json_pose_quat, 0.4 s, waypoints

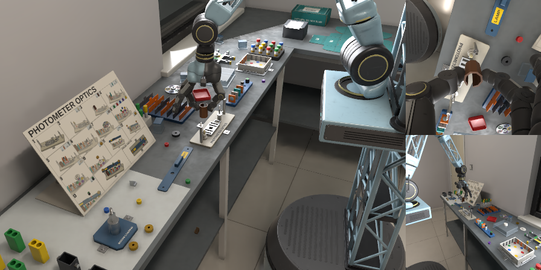R 572 120 158, 3 1 -100, 99 16 3, 23, tips 0 -24 175, 30 95 176, 0 22 178, -30 95 176. Base. Camera 255 1297 888, 22 -79 -58, -97 -25 -1
{"arm": {"position": [0.572, 0.120, 0.158], "rotation": [0.010, 0.647, 0.762, 0.014], "gripper": 0.023, "thumb": [0.000, -0.024, 0.175], "index": [0.030, 0.095, 0.176], "middle": [0.000, 0.022, 0.178], "ring": [-0.030, 0.095, 0.176]}, "base": [0.000, 0.000, 0.000]}

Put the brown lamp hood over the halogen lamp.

{"arm": {"position": [0.570, 0.119, 0.095], "rotation": [0.010, 0.648, 0.761, 0.014], "gripper": 0.008, "thumb": [0.000, -0.015, 0.173], "middle": [0.000, 0.007, 0.173]}, "base": [0.000, 0.000, -0.001]}
